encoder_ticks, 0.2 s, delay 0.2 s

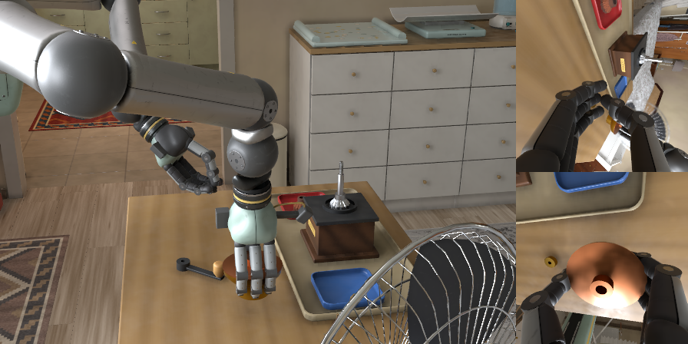R joints 100 84 -119 109 -65 2 -139, 416 -455 72, 6 17 -98, -29 -94 -18, 79, tips 0 -52 145, 23 38 145, 0 45 146, -23 35 145. L joints 86 12 -121 116 -11 -50 -70, 464 -169 117, 51 -61 -61, 39 -47 79, 0, tips 0 7 143, 23 -2 146, 0 -8 149, -23 -2 146. Torso joints 825. Base. Camera -12 -1372 663, 40 83 -38, 90 -44 -1
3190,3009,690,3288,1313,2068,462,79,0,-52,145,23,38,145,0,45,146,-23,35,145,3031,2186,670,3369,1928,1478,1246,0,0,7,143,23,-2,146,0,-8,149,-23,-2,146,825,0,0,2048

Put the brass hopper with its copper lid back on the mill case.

3245,2926,761,3260,1213,2128,531,64,0,-15,139,23,21,144,0,28,146,-23,20,143,3031,2186,670,3369,1929,1478,1246,0,0,-21,122,23,13,137,0,11,139,-23,13,137,825,0,0,2048
